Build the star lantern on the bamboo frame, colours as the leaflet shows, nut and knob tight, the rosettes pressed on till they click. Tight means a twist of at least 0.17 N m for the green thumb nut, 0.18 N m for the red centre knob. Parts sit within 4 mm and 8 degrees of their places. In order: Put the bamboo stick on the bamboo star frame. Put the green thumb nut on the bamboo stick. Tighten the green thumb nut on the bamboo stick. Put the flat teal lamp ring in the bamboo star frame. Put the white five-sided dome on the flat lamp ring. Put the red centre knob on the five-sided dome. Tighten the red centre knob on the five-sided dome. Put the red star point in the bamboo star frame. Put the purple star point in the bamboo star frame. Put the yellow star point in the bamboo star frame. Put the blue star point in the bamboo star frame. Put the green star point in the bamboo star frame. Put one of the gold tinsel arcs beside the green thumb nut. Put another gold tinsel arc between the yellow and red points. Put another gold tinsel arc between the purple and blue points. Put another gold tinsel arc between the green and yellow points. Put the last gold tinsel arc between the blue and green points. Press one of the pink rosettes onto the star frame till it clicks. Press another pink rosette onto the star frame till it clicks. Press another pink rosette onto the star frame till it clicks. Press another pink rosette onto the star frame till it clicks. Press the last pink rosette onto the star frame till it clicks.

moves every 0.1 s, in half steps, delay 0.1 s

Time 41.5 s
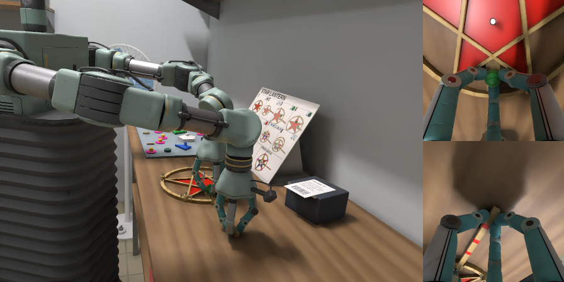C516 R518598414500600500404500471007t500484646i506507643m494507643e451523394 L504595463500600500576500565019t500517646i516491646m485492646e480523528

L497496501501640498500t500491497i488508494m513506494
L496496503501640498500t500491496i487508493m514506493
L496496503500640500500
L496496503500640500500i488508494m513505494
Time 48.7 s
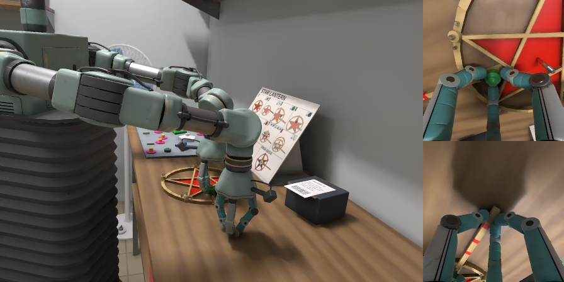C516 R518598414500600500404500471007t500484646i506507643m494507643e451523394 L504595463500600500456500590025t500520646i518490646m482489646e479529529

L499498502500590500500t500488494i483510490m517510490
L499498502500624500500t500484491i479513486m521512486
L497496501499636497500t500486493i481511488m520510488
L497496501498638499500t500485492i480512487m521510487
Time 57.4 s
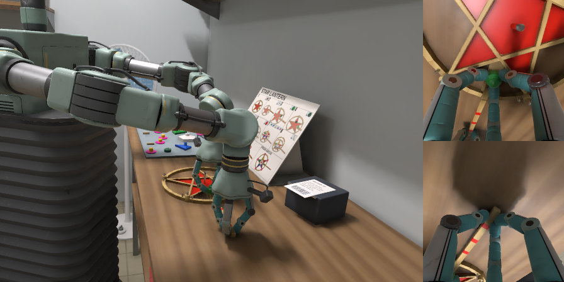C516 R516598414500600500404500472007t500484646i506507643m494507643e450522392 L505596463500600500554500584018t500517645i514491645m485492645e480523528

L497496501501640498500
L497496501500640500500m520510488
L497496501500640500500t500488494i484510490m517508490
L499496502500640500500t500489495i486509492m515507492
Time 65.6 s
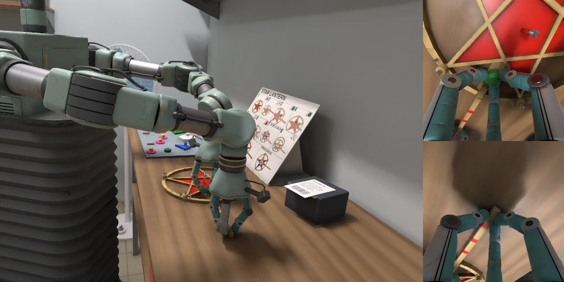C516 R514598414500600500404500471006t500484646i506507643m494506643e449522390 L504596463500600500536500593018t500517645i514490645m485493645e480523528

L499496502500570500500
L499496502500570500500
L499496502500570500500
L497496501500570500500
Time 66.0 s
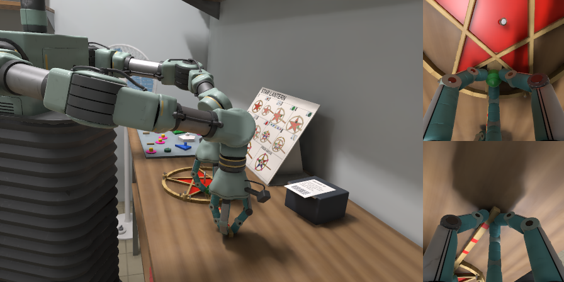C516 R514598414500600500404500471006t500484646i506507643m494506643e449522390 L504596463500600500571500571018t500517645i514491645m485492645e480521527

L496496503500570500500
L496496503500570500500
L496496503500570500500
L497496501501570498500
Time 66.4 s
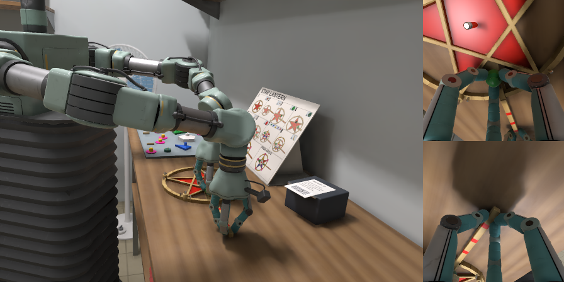C516 R514598414500600500404500472006t500484646i506507643m494506643e449522390 L504596463500600500593500537018t500517645i515491645m485493645e480519527

L497496501501570498500
L499496502500570500500i484513489
L499496502500570500500
L498496504500570500500
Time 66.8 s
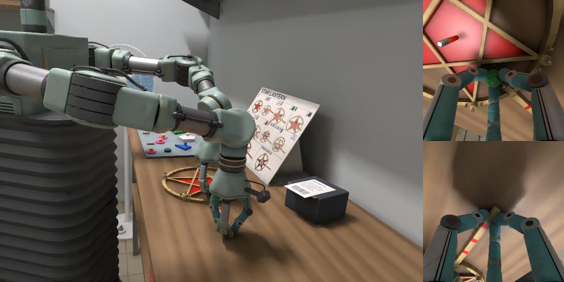C516 R514598414500600500404500472006t500484646i506507643m494506643e449522390 L504596462500600500600500496018t500518645i515491645m486493645e480517526

L496496503498570499500
L496496503498570499500
L499496502500570500500
L499496502500570500500
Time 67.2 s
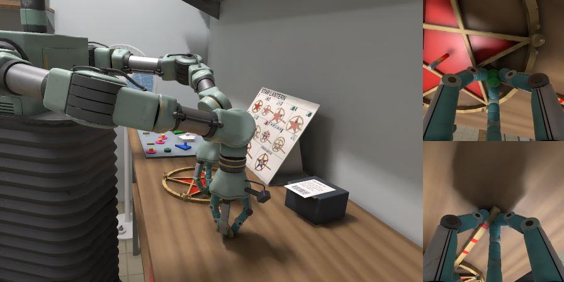C516 R514598414500600500404500472006t500484646i506507643m494506643e449522390 L504596463500600500590500457018t500518645i515491645m486493645e480516526

L499496502500570500500
L497496501500570500500
L497496501500570500500
L497496501500570500500t500485492i482514488
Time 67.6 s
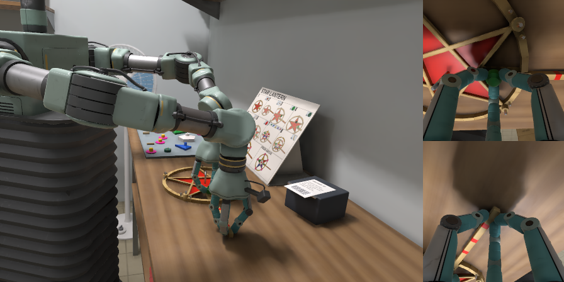C516 R514598413500600500404500472006t500484646i506507643m494506643e449522390 L504596463500600500565500424018t500518645i515491645m486493645e480515526

L497496501500570500500t500484492i481515487m520510488
L497496501500570500500t500482490i479517484m523511485
L497496501500568500500t500481489i477518482m525512483
L497496501500556500500
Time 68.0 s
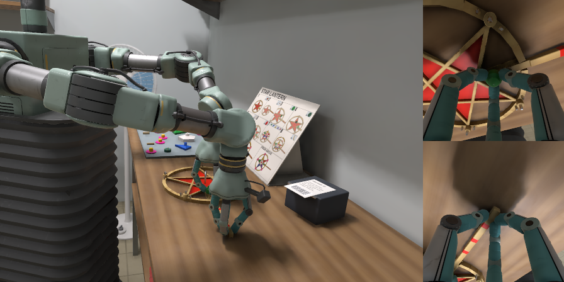C516 R514598413500600500404500472007t500484646i506507644m494506643e449522390 L504596463500600500530500405018t500517645i514491645m486493645e480513525

L497498501500500500500t500481489i477519482
hold
Li478520483m526512483
Li477519482
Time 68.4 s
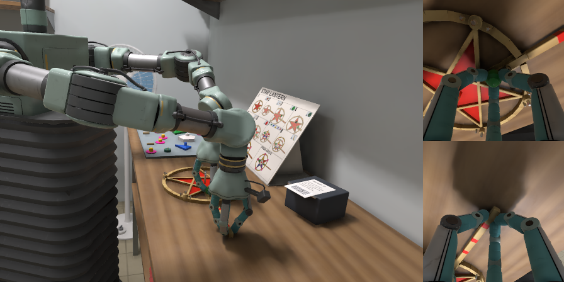C516 R514598413500600500404500472007t500484646i506507644m494506643e449522389 L504596463500600500518500402017t500517645i514491645m486492645e480513525

hold
Lt500482490i477517483m523513484
L498492504t500491496i488509493m512507494
L498488504t500501500i500500501m500500501
L498486504t500502500i501499500m499499500
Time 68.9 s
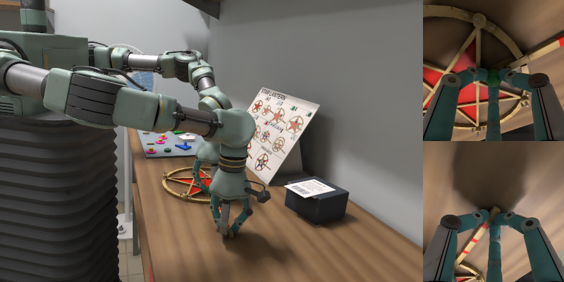C516 R514598413500600500404500472007t500484646i506507644m494506643e449522390 L504596463500600500520500402018t500518645i515491645m486492645e480513525

Lt500502500i502499500m498498500
L497492501498476499500
L497496501500440500500i501500499
L497498501500408500500m500500499
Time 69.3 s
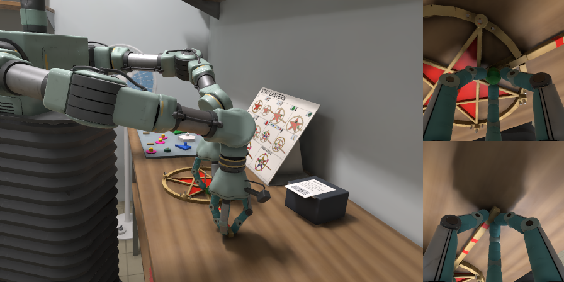C516 R514598414500600500404500472007t500484646i506507644m494506643e449522390 L504594463500600500526500403024t500520645i518490646m484490646e480512525

L498498504500392500500t500501500i502499500m497499500
Rt500512495i494489494 L497496501500388500500t500503501m496498501
L496496503500386500500i502499501
L496498503500386500500i502499501m497499501
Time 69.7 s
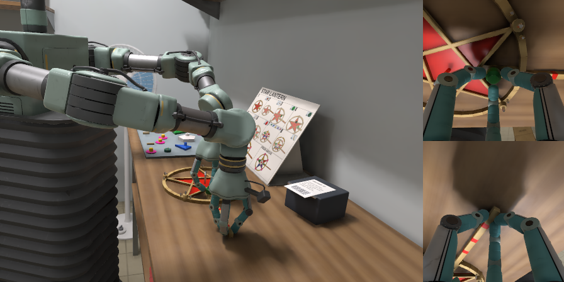C516 R514598414500600500404500472007t500483646i506506644m494506643e449522390 L504594463500600500577500436028t500522646i519489645m481489646e480514526

L498498504500386500500t500502500
L498498504500386500500m499499500
L499498502500386500500t500501500
L497498501500410500500
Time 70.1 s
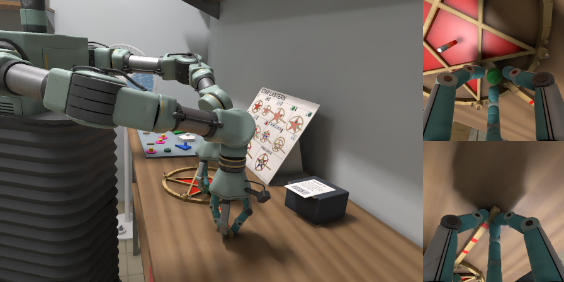C516 R514598414500600500404500472007t500483647i506506644m494506643e449522390 L504594463500600500600500498032t500524646i520488646m479488646e480516527

L497498501500446500500
hold
hold
hold
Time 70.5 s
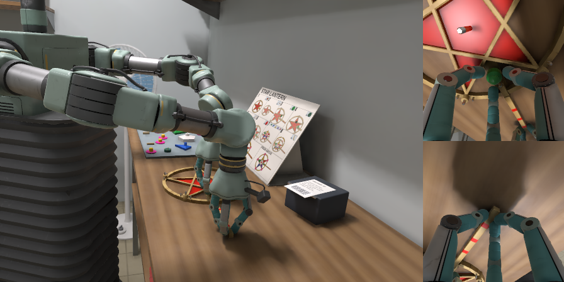C516 R514598414500600500404500472006t500483647i506506644m494506643e449522390 L504594463500600500596500529032t500524646i520488646m479488646e480517527

L499500502t500496500i496502500m504502500
L499502502
L499504502t500496500m504502500
Lt500496500i496502500m504503500
L499500502498508499500t500498500i499501500m501501500
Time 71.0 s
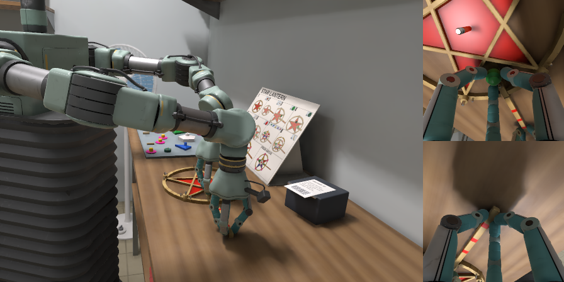C516 R514598414500600500404500472006t500483647i506506644m494506643e449522390 L504595463500600500596500529025t500521646i517490646m483489646e480518527

L499498502498516499500t500491496i488507494m512507494
Rt500513493m507493494 L499498502500524500500t500482490i476514484m523514484
L497498501501526498500t500479487i473516480m527516480
L497496501501526498500t500481490i476515483m525514483
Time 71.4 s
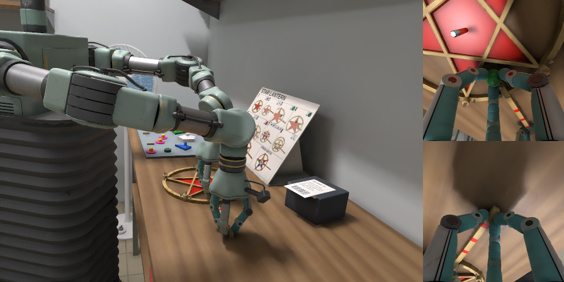C516 R514598414500600500404500472006t500483647i506506643m494506643e449522390 L504596463500600500597500522019t500518645i514491645m485491646e480518527

L497494501500526500500t500481490
L497494501500526500500t500479488i476517482m527513482
L497494501500526500500
L497496501498526499500
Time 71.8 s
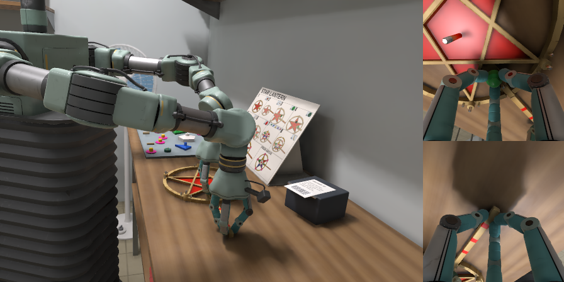C516 R514598413500600500404500472006t500483646i506506643m494506643e449522390 L504595463500600500600500507018t500517645i512490644m484494645e480517527

L497496501498526499500i479519483m529511482
hold
L497496501500510500500i481521483m530509481
L497496501500504500500
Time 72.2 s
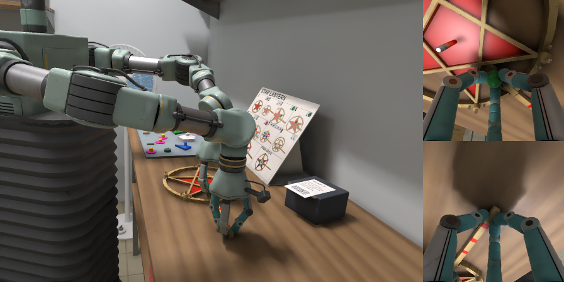C516 R514598413500600500404500472006t500483646i506506643m495506642e449522389 L504596463500600500600500493018t500517645i511489644m484494645e480517527

hold
hold
L497494501500508500500i481521484m529509482
L497494501500516500500
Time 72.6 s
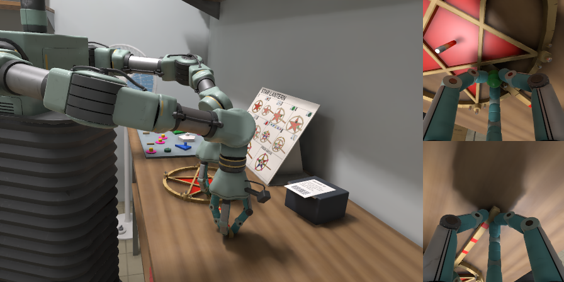C516 R514598413500600500404500472006t500483646i506506643m494506643e449522389 L504596463500600500600500492017t500517645i512490644m484493645e480517527

L497496501500520500500i482522484m530508482
L497496501498522499500
hold
Rm506493496
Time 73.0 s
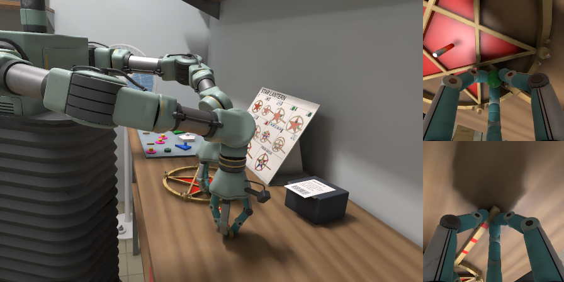C516 R514598413500600500404500472006t500483646i506506643m495506643e449522390 L504596463500600500599500483017t500517645i512490645m484493645e480516526

L497496501500504500500t499480488i482523483m529508482
hold
hold
hold
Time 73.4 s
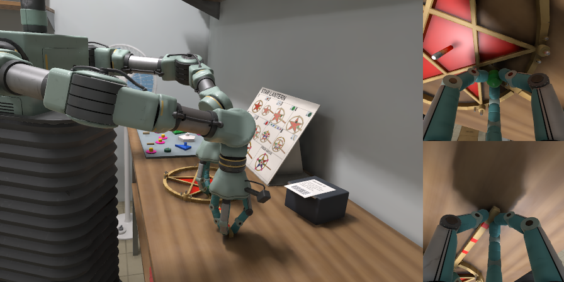C516 R514598413500600500404500472006t500483646i506506643m494506643e449522390 L504596463500600500598500480017t500518645i512491645m485493645e480516527

Lt500489495i489510493m515505492
Lt500499500i499500500m501500500
Lt500501500i501499500m499499500
Lt500503500i502500500m498499500
Lt500503499i503500499m498498499
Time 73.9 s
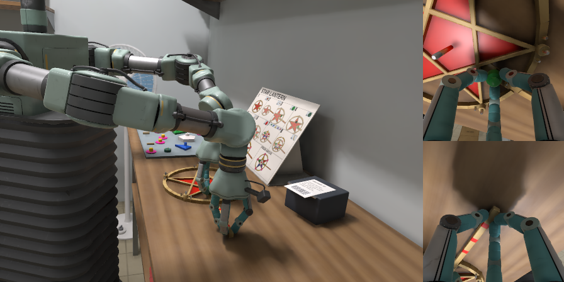C516 R514598414500600500404500472006t500483646i506506643m494506643e449522390 L504596463500600500598500479021t500519646i514488646m483492646e480516526

Lt500507500i507498500m494496500
Li509497501m494495501
Lt500505501
Li504499501m497497501
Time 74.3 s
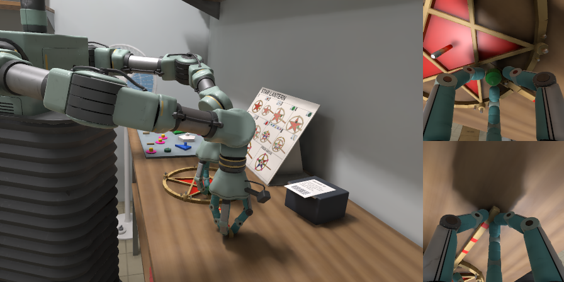C516 R514598414500600500404500472006t500483646i506506643m494506643e449522390 L504595462500600500598500479034t500526646i520487646m478489646e480516526

hold
hold
L496494503
L496488503
L497476501
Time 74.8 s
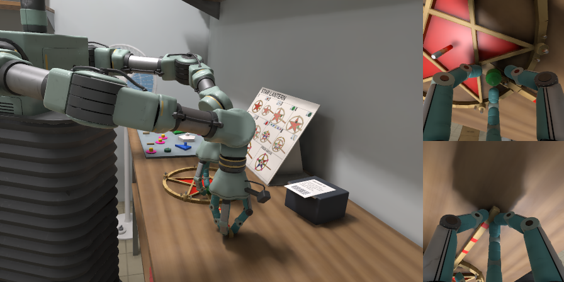C516 R514598414500600500404500472006t500483646i506506643m494506643e449522390 L504595463500600500598500479040t500528646i524486647m475486646e480516526

L496460509
L489444521
L476440548500498500500
L458450580
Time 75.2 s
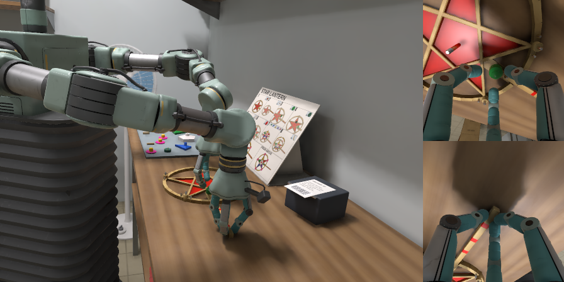C516 R514598414500600500404500472006t500483646i506506643m494506643e449522390 L503589464500600500598500479040t500528646i524486647m475486646e480512528

L445468609500498500500
L437482625500498500500
L437492630
L435496629500496500500
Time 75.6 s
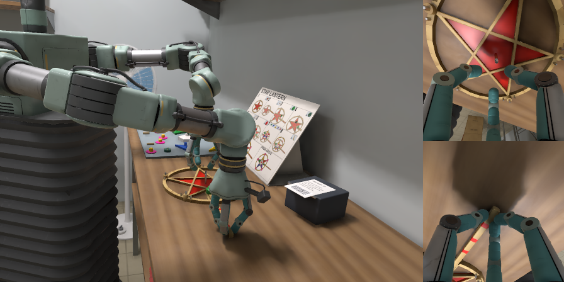C516 R514598414500600500404500472006t500483646i506506643m494506643e449522390 L495583482501600499598499480040t500528646i524486647m475486646e480506546

L436498627
L436498627
L436498627502498501500
L434498626
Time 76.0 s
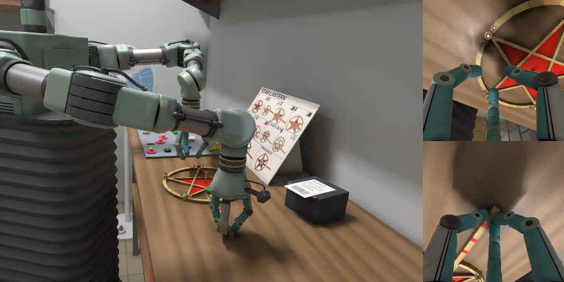C516 R514598414500600500404500472006t500483646i506506643m494506643e449522390 L485583504501600499598499482040t500528646i524486647m475486646e475505569

L434498626502496501500
L436498627
L436498627501496503500
L436500627
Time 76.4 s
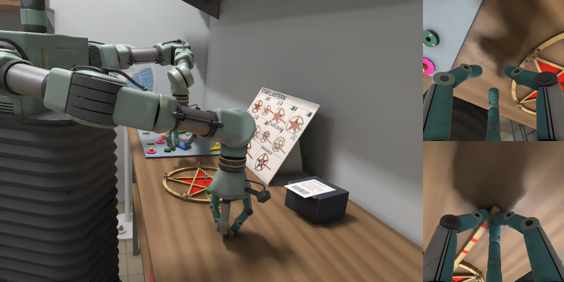C516 R514598414500600500404500472006t500483646i506506643m494506643e449522390 L474583525501600500599499484040t500528646i524486647m475486646e464505590

L439502617
L446506603502498501500
L458510580
L470514555
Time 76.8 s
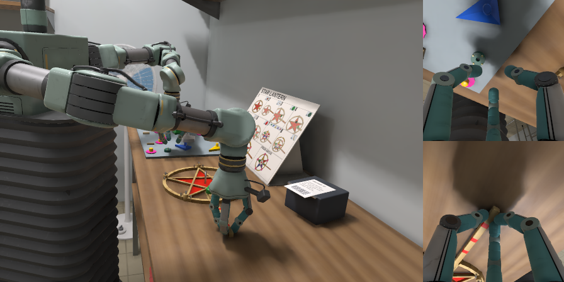C516 R514598414500600500404500472006t500483646i506506643m494506643e449522390 L464584545500600499599500485040t500528646i524486647m475486646e446508609

L481514533
hold
hold
hold
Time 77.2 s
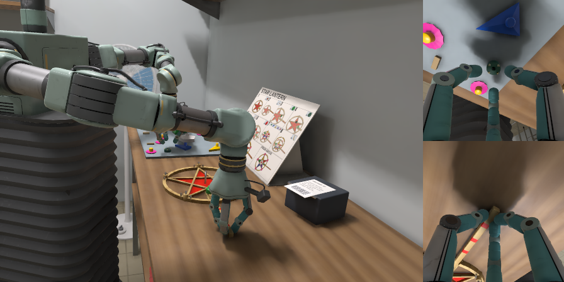C516 R514598414500600500404500472006t500483646i506506643m494506643e449522390 L462587551500600500599500485040t500528646i524486647m475486646e438510615

hold
hold
hold
L497496496
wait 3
L498506499t500501500
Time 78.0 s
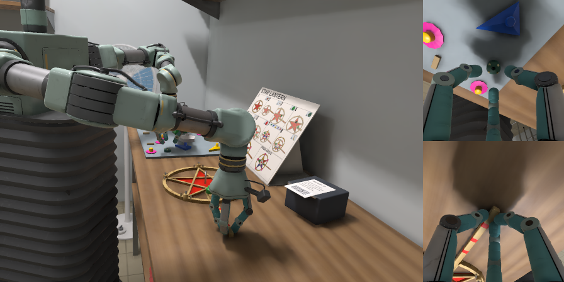C516 R514598414500600500404500472006t500483646i506506643m494506643e449522390 L462587551500600500599500485040t500528646i524486647m475486646e439510615

L496516498t500497499i495503498m505502498
L496530498t500499500i499501500m501500500
L498536499t500497500i496503499m504502499
L498538499t500494498i492505497m508505497
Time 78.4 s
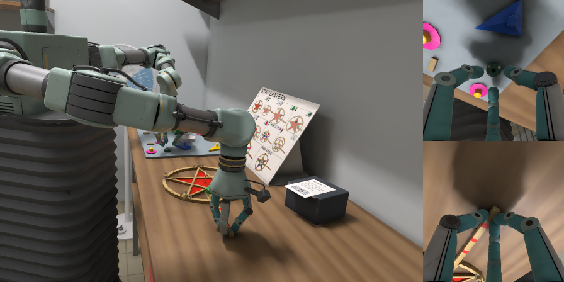C516 R514598414500600500404500472006t500483646i506506643m494506643e449522390 L461590550500600500599500485036t500526646i522487646m478487646e439511615

L498532499t500499500i498501500m501501500e513506491
L498520499t500502501i504498501m497498501
Rt501513494i493489494m505493496 Lm495497502
Lt500502501i504498501
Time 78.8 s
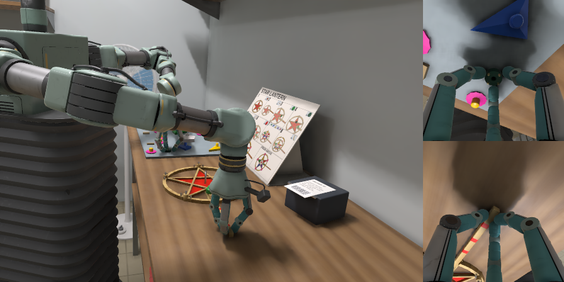C516 R514598414500600500404500472006t500483646i506506643m494506643e449522390 L462595551500600500599500485033t500525646i521488646m479488646e441513614

L496498498
hold
Lt500497500i497501500m503501500
Lt500496500m503502500
Lt500495500i496502500m503502500
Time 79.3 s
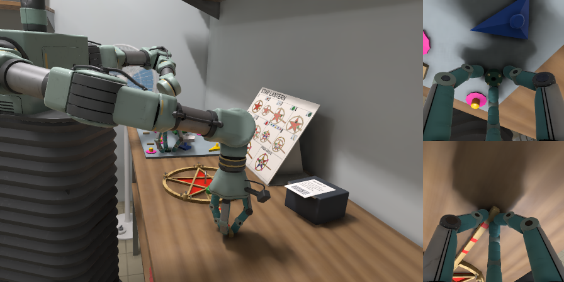C516 R514598414500600500404500472006t500483646i506506643m494505643e449522390 L462596551500600500599500485034t500525647i522487646m479487646e441513614

Lt500495500i497502500m503502500
Li497502501m503502501
Lt500495498i496503498m505503498
Lt500491496i490506495m510506495
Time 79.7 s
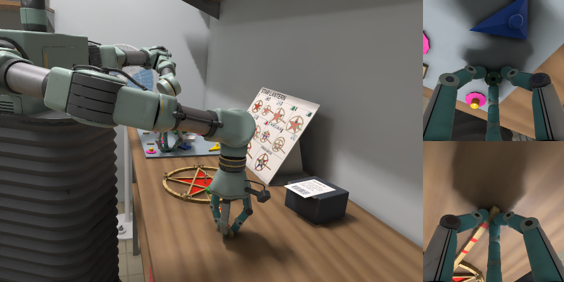C516 R514598414500600500404500471006t500483646i506506643m494505643e449522390 L462595550500600500599500485026t500521647i518490647m482490647e441513614

Lt500489495i487507493m513507493
Lt500491496i489506495m511506495
L498496499t500490496i488506495m512507494
L499492497
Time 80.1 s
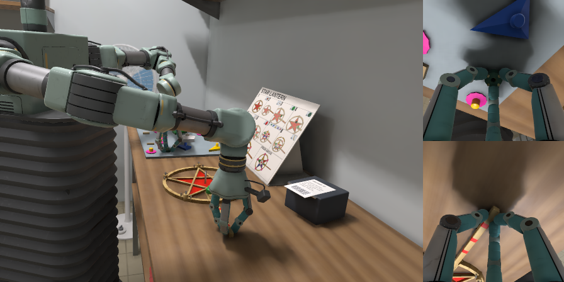C516 R514598414500600500404500471006t500483646i506506643m494505643e449522390 L461596551500600500599500485022t500519646i516491645m483491645e441513614

L499482497m513507494
L500470496
L505456485m512507494
L515444470
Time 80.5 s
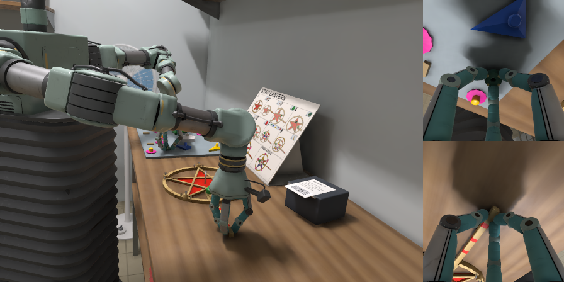C516 R514598414500600500404500471006t500483646i506506643m494505643e449522390 L462593550500600500599500485021t500518646i516490646m483490646e441512614

L531444439t500492497i490506495m511506495
L545450415
L555468395500500500500t500493497
L560480389i491505496m510506496e598478399
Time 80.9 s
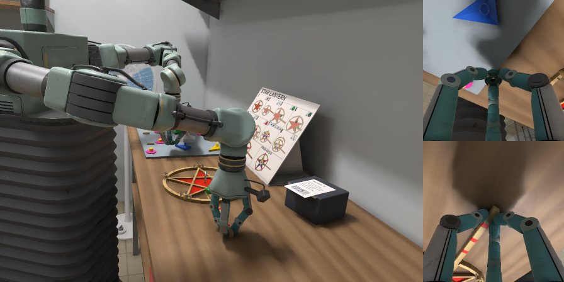C516 R514598414500600500404500472006t500483646i506506643m494505643e449522390 L467584540500600500599500485022t500518646i516491646m483490646e448508608

L561490387t500493497m509505496e591484389
R496496498 L561494387i492505496
L561496387t500494498i492504497
L561496387i493504497m508505496
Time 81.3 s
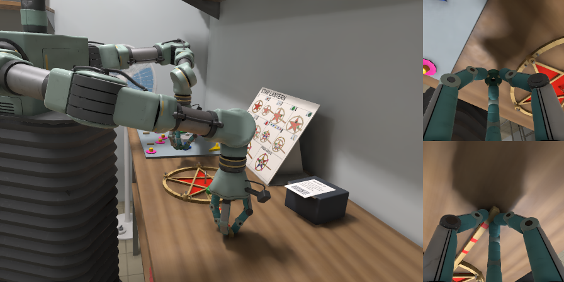C516 R514598414500600500404500471006t500483646i506506643m494505643e449522390 L478583521500600500599500485022t500518646i516491646m483490646e464505590

L560496389
L560496389t500495498m507504497
L560496389i494503497
L559496391t500496498m506503497
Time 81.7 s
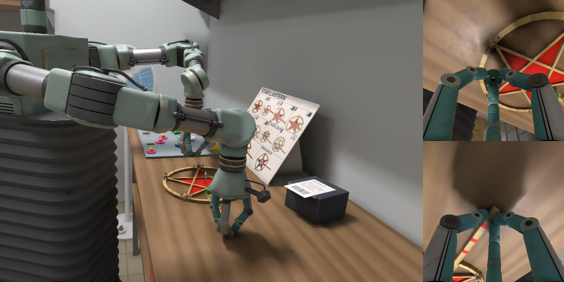C516 R514598414500600500404500471006t500483646i506506643m494505643e449522390 L489583502500600500599500485022t500519646i517490646m483491646e474505571

L552498401i495502498m506503498
L544500417
L533502438t500495498i494503498m507504497
L524502456i494504497m508504496
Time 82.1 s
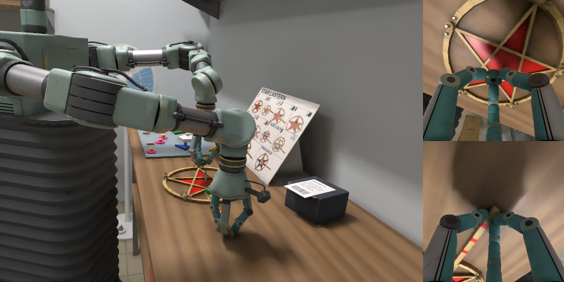C516 R514598414500600500404500471006t500483646i506506643m494505643e449522390 L498583486500600500599500485023t500519646i517490646m483490646e479506553

L513502475
hold
hold
Li493503497
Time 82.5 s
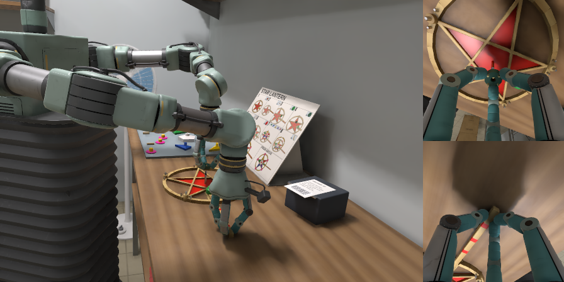C516 R514598414500600500404500471006t500483646i506506643m494505643e449522390 L500584481500600500599500485022t500519646i517491646m483490646e480507547

hold
Lt500494498
hold
L498498504
hold
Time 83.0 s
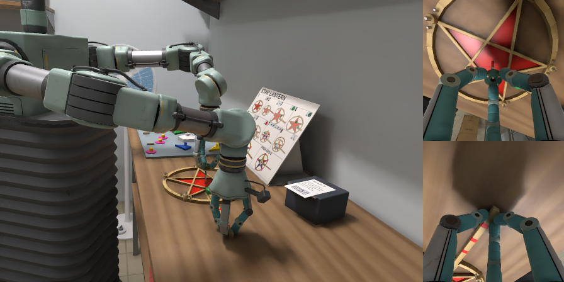C516 R514598414500600500404500471006t500483646i506506643m494505643e449522390 L500584481500600500599500485022t500519646i517490646m483490646e480507547

hold
Lt500496498i494503498m506504497
Li495503498
Lm506503498
